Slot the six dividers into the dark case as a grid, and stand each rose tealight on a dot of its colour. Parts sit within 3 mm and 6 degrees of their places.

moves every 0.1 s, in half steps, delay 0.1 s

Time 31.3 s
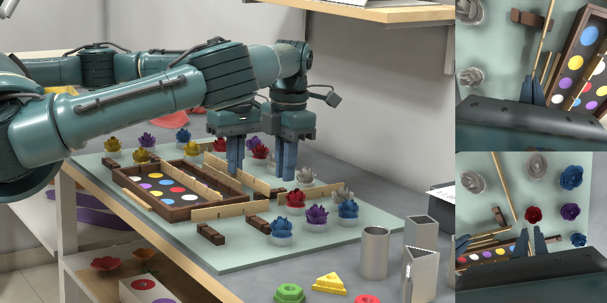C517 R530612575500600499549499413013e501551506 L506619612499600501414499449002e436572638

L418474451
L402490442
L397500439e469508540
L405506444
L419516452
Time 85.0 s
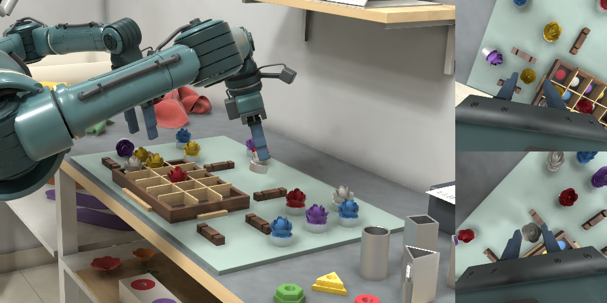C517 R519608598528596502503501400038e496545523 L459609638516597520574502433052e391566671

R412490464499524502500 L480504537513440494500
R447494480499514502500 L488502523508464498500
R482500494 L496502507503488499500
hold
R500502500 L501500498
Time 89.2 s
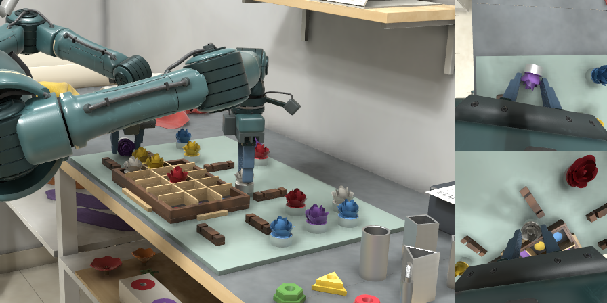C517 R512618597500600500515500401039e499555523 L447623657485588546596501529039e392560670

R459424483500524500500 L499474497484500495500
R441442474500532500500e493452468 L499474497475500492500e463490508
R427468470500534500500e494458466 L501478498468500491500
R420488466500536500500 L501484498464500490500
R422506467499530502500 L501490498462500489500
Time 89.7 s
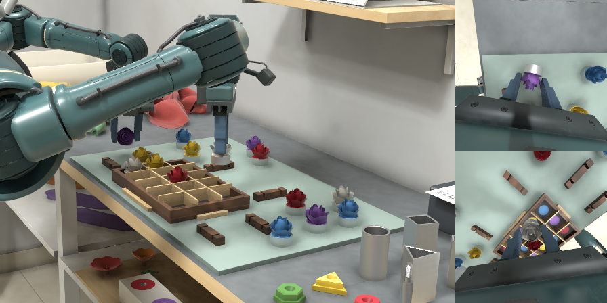C517 R499603591501600500490500400039e498544516 L447617657491596527596501528039e384558672

R433516472499522502500 L501494498461500488500
R453516481499512502500 L501498498462500489500
R480510490 L501500498462500489500
L501500498463500487500
L499500497463500487500
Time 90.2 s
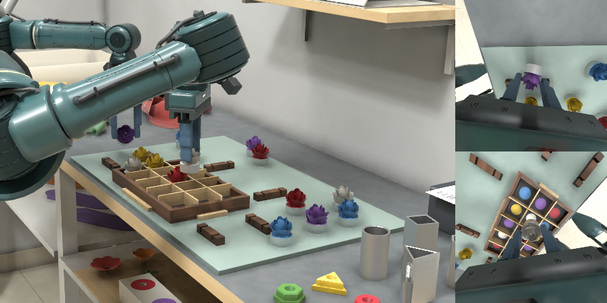C517 R487606586500600500476500403039e498542512 L447616656502599489596501528039e372564674

L500500496462498489500
L502500497462498489500
L501500498462500489500
L501502498462500489500
L501502498462500486500
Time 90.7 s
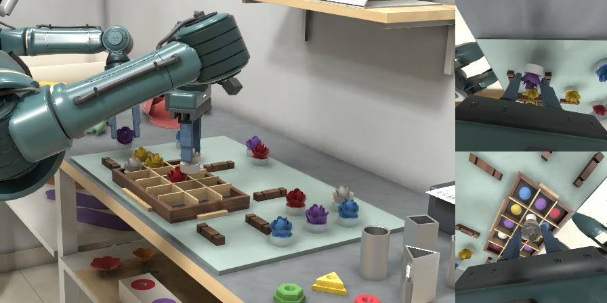C517 R487606586500600500476500403039e498542512 L447616655511591460596501528039e366568674

L501502498462500486500
L501502498462500489500
L502504497462500489500
L501506498465500488500
L500506500468500491500e500512500
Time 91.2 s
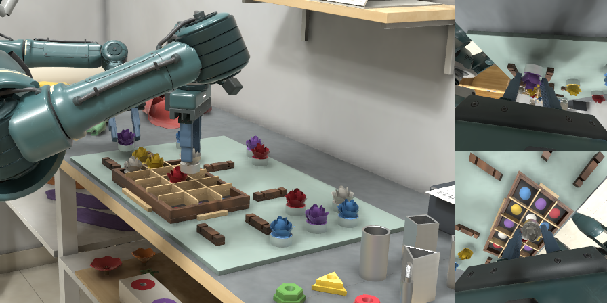C517 R487606586500600500477500403039e498542512 L448617654520570431596501528039e364573674

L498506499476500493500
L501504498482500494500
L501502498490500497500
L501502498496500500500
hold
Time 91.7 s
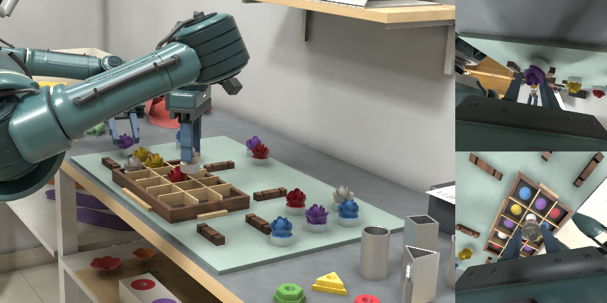C517 R487606586500600500477500403039e498542512 L448618654523556421596500528036e364576674

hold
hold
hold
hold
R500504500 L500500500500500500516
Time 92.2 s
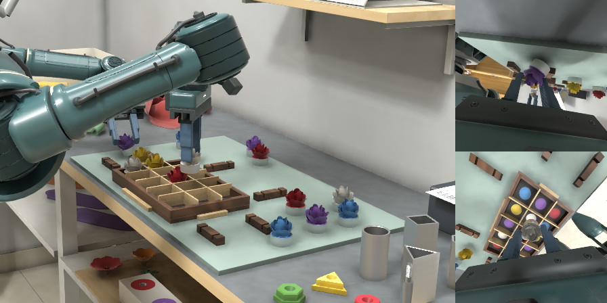C517 R487606586500600500477500403039e498542512 L448618654523556420596501528036e364576674

R500522500
R500540500
R500550500
R499550502 L500498500
R499540502 L500486500
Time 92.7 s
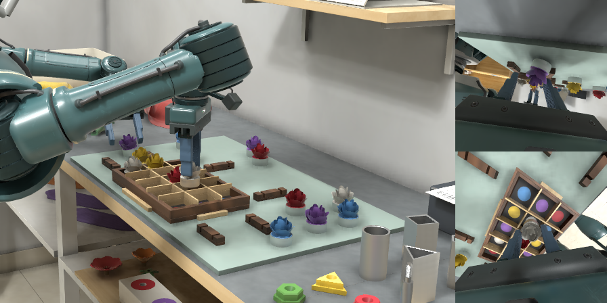C517 R487615586500600500477500403039e499547513 L448618654523556420596501528052e364576674

R500528500 L500474500502502501500
R500514500 L497472501514508504500
L496478502526514506500
L495482504533518508500
R500502500500502500500 L495486504533520508500
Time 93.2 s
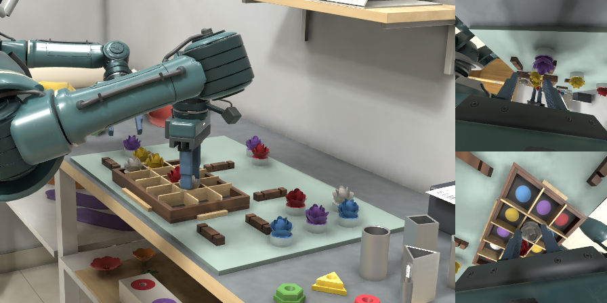C517 R486619586500600500477500403039e500548513 L447613655516566427598500522052e365574674

L496488507534520506500
L497490505535520504500
L497490505536520503500
L497488505536520503500
L499488506534518502500
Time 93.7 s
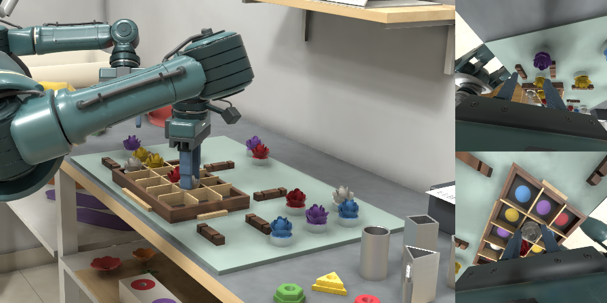C517 R486619586500600500476500403039e500548513 L446610656501586449600501504052e370569674

L499488506535518500500
L501490503534520497500e511474497
L502492501534520497500
L504502500534520497500
L503514502533520496500
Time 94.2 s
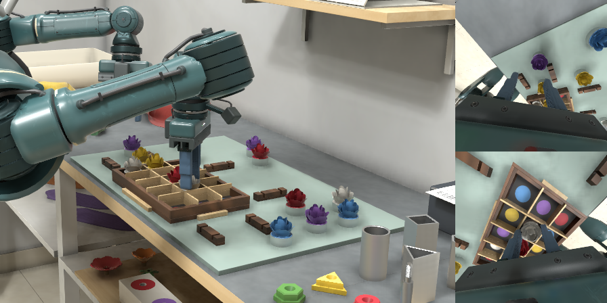C517 R486619586500600500476500403039e500548513 L446607657496598479599501487052e373563674

L503524502531518495500
L502526504526514495500
L502518504516508496500
hold
hold
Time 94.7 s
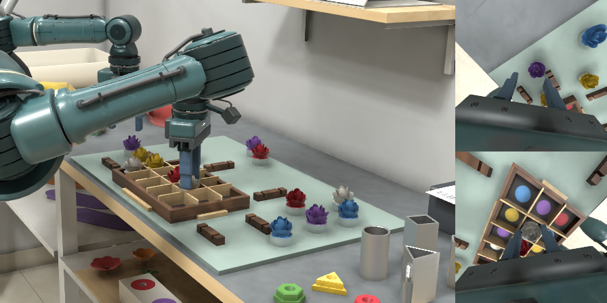C517 R486619586500600500476500403039e500548513 L447612658499600501597502475052e374562674

hold
L512520507
L522540513
L519546511
L509536505
L502520501
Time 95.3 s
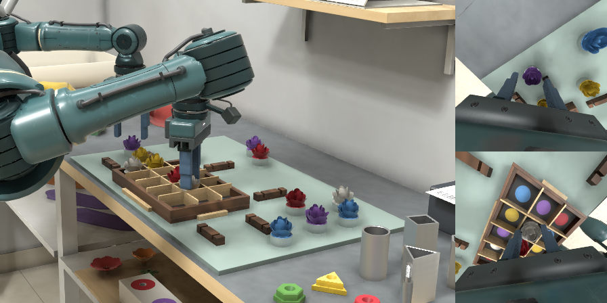C517 R486619586500600500476500403039e500548513 L450618660498600500597502475052e377564674

L501508498
hold
hold
R500502500500500500513 L500500500500500500484
hold
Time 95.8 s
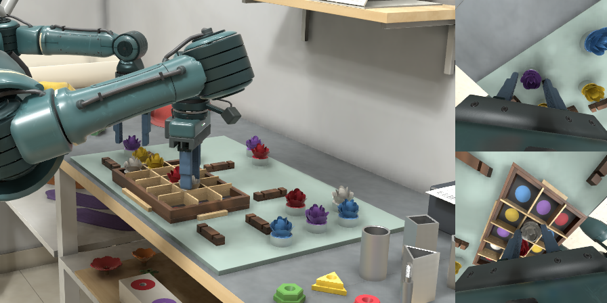C517 R486619586500600500476500403041e500548513 L450621660499600501597502475052e377565674

hold
hold
R505496499 L500496500
R527488498 L499476497
R556478496499500497500 L501452491
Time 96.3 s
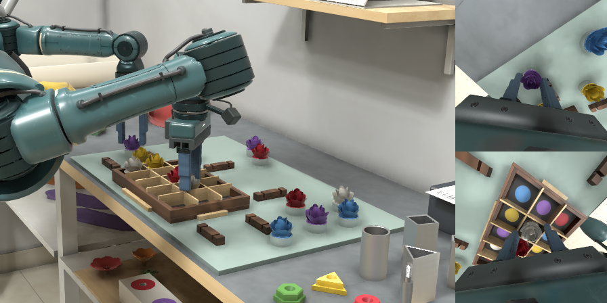C517 R487619586500600500476500403052e500548513 L450621660499600501597502475039e377565674

R583478494499500495500 L508432467e513466494
R600484492498500492500e501498491 L513426443
R608490490497500489500 L518438420
R610492491497500489500 L521458406
R610496491497500489500 L523478395
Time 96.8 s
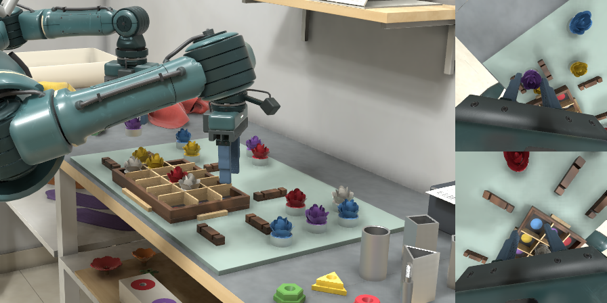C517 R508615584505600498476500403052e500548511 L453605649499600501597501475039e382558672

R610496491497500489500 L525488392
R610494491497500489500 L523496391
R610494491497500489500 L522500392
R612496492497500489500 L523502391e572478461
R607496492499500490500 L523504395
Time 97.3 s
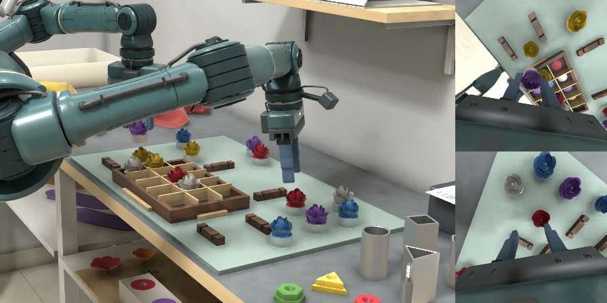C517 R539613582515599495476499403052e501553517 L459602619499600502597501475039e403552664

R595494493501498491500 L519512409
R576496494500498493500 L516516430
R543498498 L507512460
hold
hold
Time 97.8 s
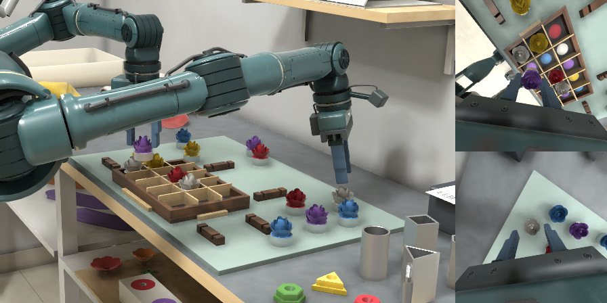C517 R558613580520598495477499403052e499558525 L463605601499600502597501475039e414551657

R499500502
R502504501 L502504501
R500522500 L502522501
R500542500 L500542500
R500546500500502500500 L500554500
